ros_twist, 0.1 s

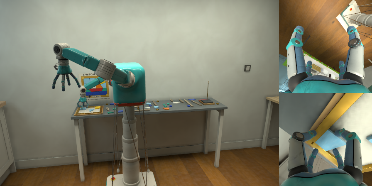R 481 -549 30, 12 -16 -98, 7 99 -15, 65, tips 0 -39 123, 39 0 123, 0 39 123, -40 0 123. L 389 428 484, 0 0 -100, 0 -100 0, 126, tips 0 73 123, 73 0 123, 0 -73 123, -73 0 123. Base. Camera 98 1600 738, -12 -96 -26, -99 12 -2

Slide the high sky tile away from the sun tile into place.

right_twist: {linear: {x: -0.043, y: 0.035, z: 0.056}, angular: {x: 0.05, y: 0.08, z: 0.08}}
right_gripper: {position: 0.065}
right_thumb: {thumb_x: 0.000, thumb_y: 0.000, thumb_z: 0.000}
right_index: {index_x: 0.000, index_y: 0.000, index_z: 0.000}
right_middle: {middle_x: 0.000, middle_y: 0.000, middle_z: 0.000}
right_ring: {ring_x: 0.000, ring_y: 0.000, ring_z: 0.000}
left_twist: {linear: {x: 0.000, y: 0.000, z: 0.000}, angular: {x: 0.00, y: 0.00, z: 0.00}}
left_gripper: {position: 0.126}
left_thumb: {thumb_x: 0.000, thumb_y: 0.000, thumb_z: 0.000}
left_index: {index_x: 0.000, index_y: 0.000, index_z: 0.000}
left_middle: {middle_x: 0.000, middle_y: 0.000, middle_z: 0.000}
left_ring: {ring_x: 0.000, ring_y: 0.000, ring_z: 0.000}
cmd_vel: {linear: {x: 0.000, y: 0.000}, angular: {z: 0.00}}
